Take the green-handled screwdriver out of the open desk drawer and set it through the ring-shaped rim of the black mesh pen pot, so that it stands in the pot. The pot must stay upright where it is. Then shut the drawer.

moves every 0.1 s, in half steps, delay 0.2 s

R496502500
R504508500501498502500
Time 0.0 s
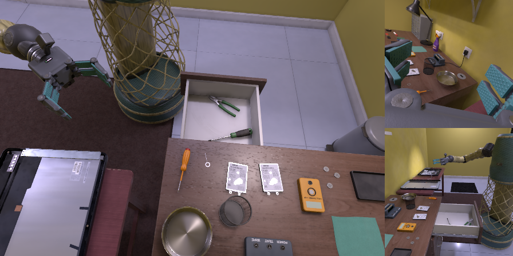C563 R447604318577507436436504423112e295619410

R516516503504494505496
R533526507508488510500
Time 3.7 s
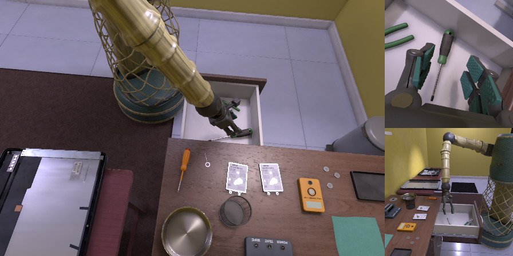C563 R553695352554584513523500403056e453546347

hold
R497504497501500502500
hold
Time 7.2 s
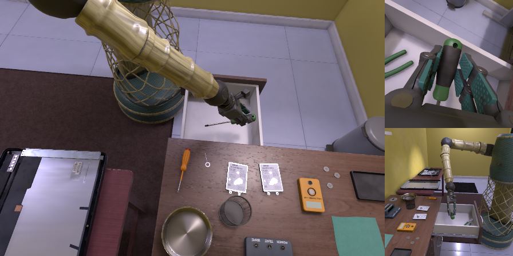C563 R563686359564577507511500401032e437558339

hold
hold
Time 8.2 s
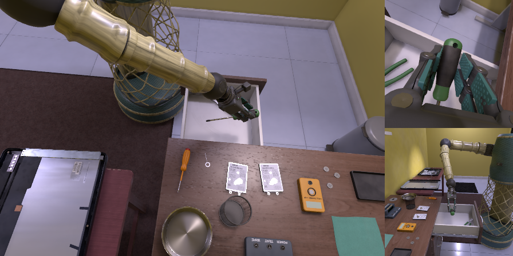C563 R564681359567574505507500400032e432560338

R495462463500512489500e472510493
R491444446501518485500e445520489
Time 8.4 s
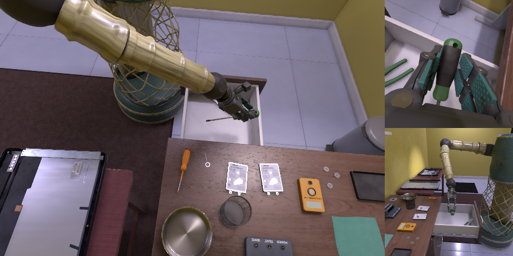C563 R564679358567574504506500400032e430560337

R493432434499522481500e431538487
R491426424499524479500e426544489
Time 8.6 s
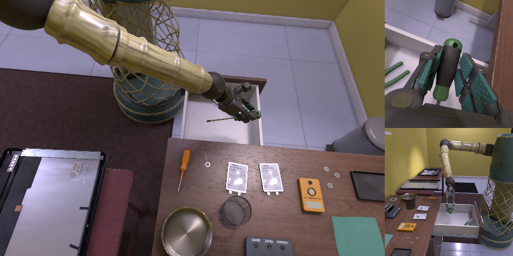C563 R563673353571570499499500400032e422562336

R492426420498526477500e431548493
R491428418496526478500
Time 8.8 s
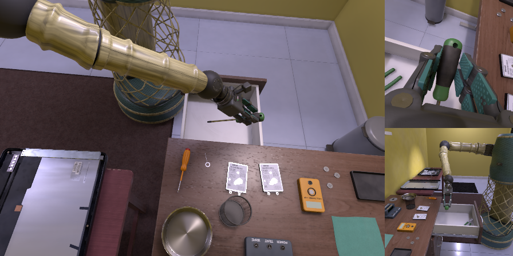C563 R563665345576565493490500400032e412567335

R491430418495526476500
R490430414494526477500
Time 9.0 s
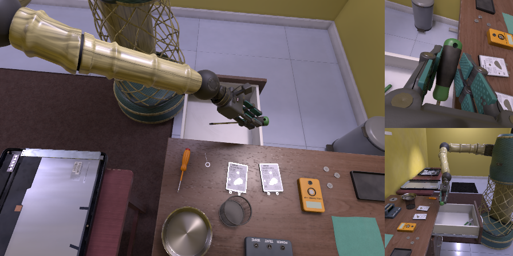C563 R562657336579559484481500402032e404572334

R487438413492526478500
R488440411492526478500
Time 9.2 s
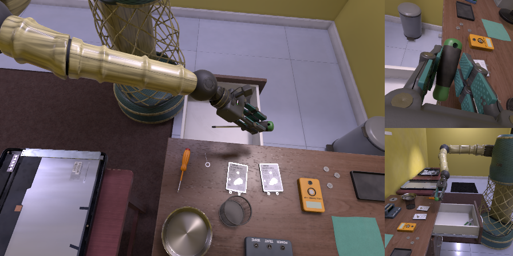C563 R561649327582552475471500404032e397577334

R489442408492526478500
R489446406490526480500
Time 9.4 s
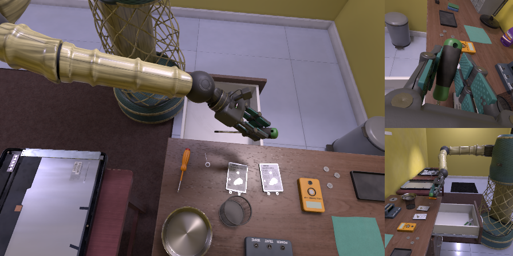C563 R560642317583544466462500407032e393582335

R489448406489526481500
R490452404488526479500
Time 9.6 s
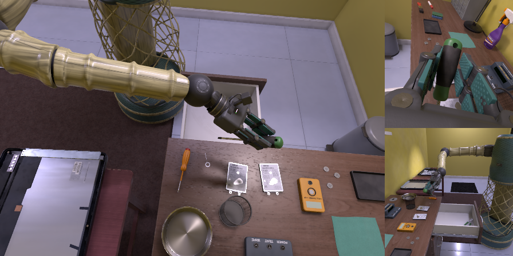C563 R559636307582537457454500411032e391586335

R489456402488526479500
R488460400487526481500
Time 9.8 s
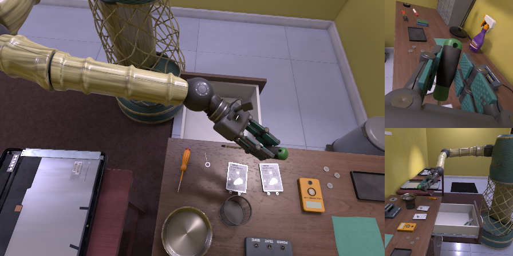C563 R558630297580529448445500416032e390590336

R488462400485526482500
R489464402485526482500
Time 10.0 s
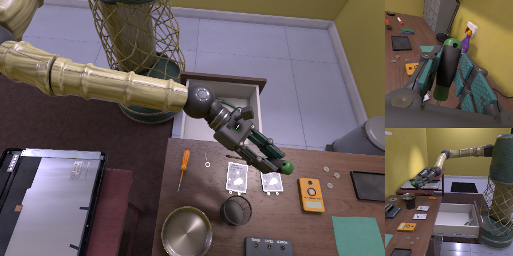C563 R556626286576521439438500422032e391593336

R488466400484526485500
R488470404484526487500
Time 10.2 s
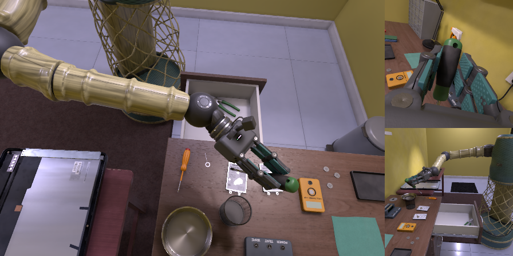C563 R555621275571513431431500428032e393597336

R491480414484524487500
R494496432488518490500
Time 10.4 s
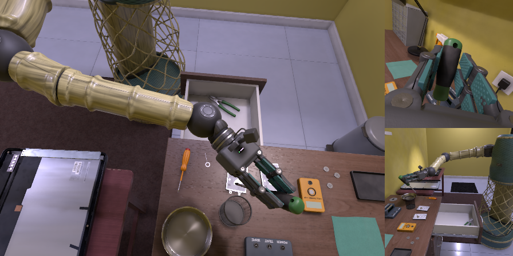C563 R554618264565506424424500435032e397599337

R496512455491512493500
R498514477
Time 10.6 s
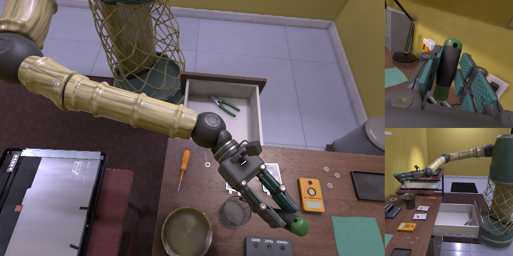C563 R553616256559499420420500441032e401602337

hold
R500502500500502500500
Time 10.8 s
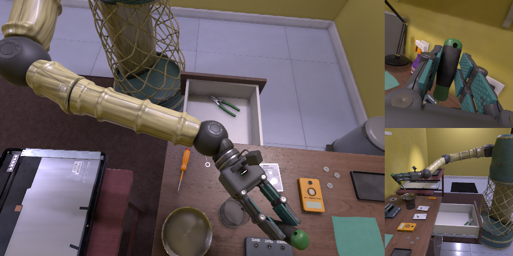C563 R552618253557497418418500442032e403604337

hold
hold
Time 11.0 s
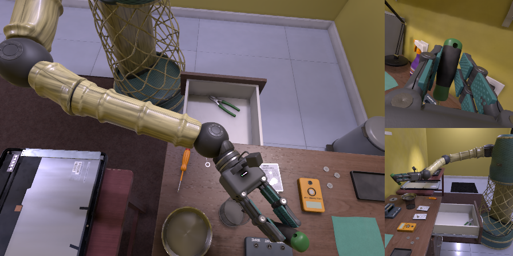C563 R553618254557497418418500443032e403604337

hold
hold
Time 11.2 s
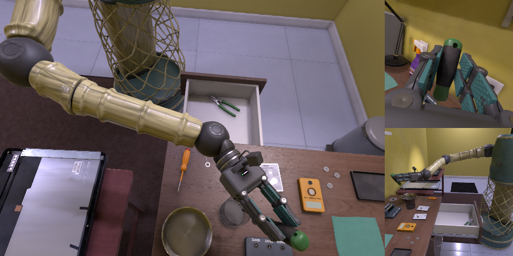C563 R553618254557497418418500443032e403604337

R495526504
R491552510
R487574516
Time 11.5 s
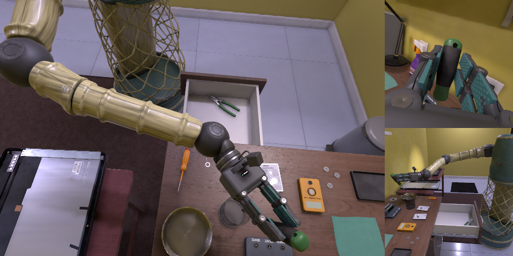C563 R553618254557497418418500443032e403604337

R485582516
R485580516
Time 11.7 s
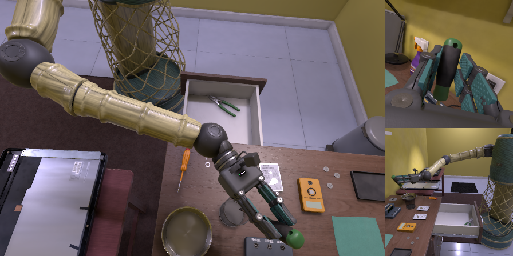C563 R552625255557497418418500443032e402608338

R487572516
R488562513
